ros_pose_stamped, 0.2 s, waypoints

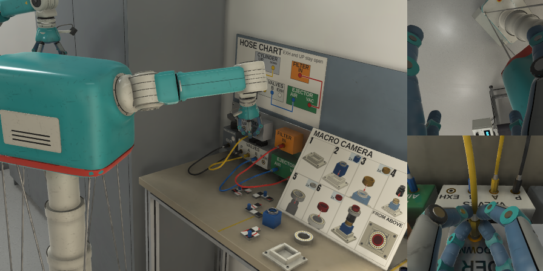R 514 -484 164, 14 -10 -98, 97 22 12, 13, tips 0 -12 123, 11 0 123, 0 14 123, -15 0 122. L 238 179 428, 0 -1 -100, 0 -100 1, 126, tips 0 73 123, 73 0 123, 0 -73 123, -73 0 123. Camera -1181 -843 835, 88 28 -37, 32 -95 3
right_pose: {position: {x: 0.5135, y: -0.4837, z: 0.1639}, orientation: {x: 0.625, y: 0.776, z: 0.005, w: 0.089}}
right_gripper: {position: 0.0126}
right_thumb: {thumb_x: 0.0000, thumb_y: -0.0119, thumb_z: 0.1225}
right_index: {index_x: 0.0110, index_y: 0.0000, index_z: 0.1227}
right_middle: {middle_x: 0.0000, middle_y: 0.0141, middle_z: 0.1228}
right_ring: {ring_x: -0.0149, ring_y: 0.0000, ring_z: 0.1225}
left_pose: {position: {x: 0.2377, y: 0.1793, z: 0.4281}, orientation: {x: 1.000, y: 0.000, z: 0.002, w: 0.003}}
left_gripper: {position: 0.1261}
left_thumb: {thumb_x: 0.0000, thumb_y: 0.0727, thumb_z: 0.1231}
left_index: {index_x: 0.0728, index_y: 0.0000, index_z: 0.1231}
left_middle: {middle_x: 0.0000, middle_y: -0.0728, middle_z: 0.1231}
left_ring: {ring_x: -0.0728, ring_y: 0.0000, ring_z: 0.1231}

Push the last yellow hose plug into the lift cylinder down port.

right_pose: {position: {x: 0.5234, y: -0.4895, z: 0.1669}, orientation: {x: 0.622, y: 0.772, z: 0.011, w: 0.133}}
right_gripper: {position: 0.0000}
right_thumb: {thumb_x: 0.0000, thumb_y: 0.0001, thumb_z: 0.1155}
right_index: {index_x: -0.0070, index_y: 0.0000, index_z: 0.1117}
right_middle: {middle_x: 0.0000, middle_y: -0.0039, middle_z: 0.1128}
right_ring: {ring_x: 0.0031, ring_y: 0.0000, ring_z: 0.1125}
left_pose: {position: {x: 0.2387, y: 0.1788, z: 0.4280}, orientation: {x: 1.000, y: 0.001, z: 0.002, w: 0.002}}
